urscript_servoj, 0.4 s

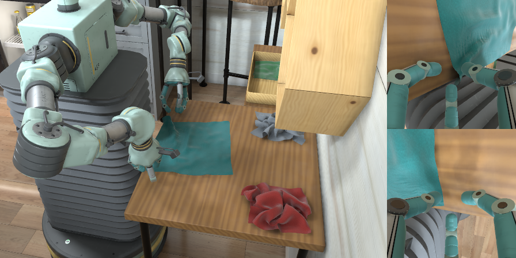R joints 101 65 -124 137 -117 64 -6, 320 -230 34, 0 29 -96, -51 -83 -25, 33, tips 0 -24 146, 21 12 146, -21 12 146. L joints 52 57 -73 140 -131 66 1, 319 90 40, 8 -62 -78, 47 -67 58, 33, tips 0 24 146, 21 -12 146, -21 -12 147. Torso joints 261. Base. Camera 621 -1022 846, -16 77 -62, 98 21 0
servoj([1.7571, 1.1361, -2.1668, 2.3961, -2.0411, 1.1099, -0.1057]) # right
rq_move(196) # right
set_thumb([0.000, -0.024, 0.146]) # right
set_index([0.021, 0.012, 0.146]) # right
set_middle([-0.021, 0.012, 0.146]) # right
servoj([0.8988, 0.9868, -1.2808, 2.4522, -2.2901, 1.1539, 0.0129]) # left
rq_move(196) # left
set_thumb([0.000, 0.024, 0.146]) # left
set_index([0.021, -0.012, 0.146]) # left
set_middle([-0.021, -0.012, 0.147]) # left
set_torso([0.261])
set_base([0.000, 0.000, 0.0000])

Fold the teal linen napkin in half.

servoj([1.8054, 1.1731, -2.1527, 2.3890, -1.9844, 1.1568, -0.1377]) # right
rq_move(187) # right
set_thumb([0.000, -0.027, 0.146]) # right
set_index([0.023, 0.013, 0.147]) # right
set_middle([-0.023, 0.013, 0.146]) # right
servoj([0.9788, 0.9814, -1.2723, 2.4699, -2.2713, 1.2755, 0.0552]) # left
rq_move(187) # left
set_thumb([0.000, 0.027, 0.146]) # left
set_index([0.023, -0.014, 0.146]) # left
set_middle([-0.023, -0.013, 0.147]) # left
set_base([0.000, 0.000, -0.0002])
